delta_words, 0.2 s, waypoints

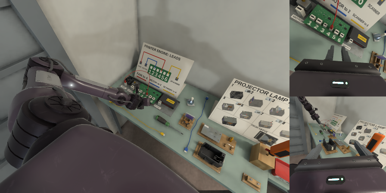R 482 583 -32, -35 7 93, 88 -31 36, 110. L 8 663 473, 35 76 55, 94 -25 -24, 24. Base. Head 40 52. Camera 759, 0 79 61, 100 0 0

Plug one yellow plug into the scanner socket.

R right 0 tipaway 0 L right 10 down 2 near 20 tipnear 8 ccw 5 tipright 1 B500500500
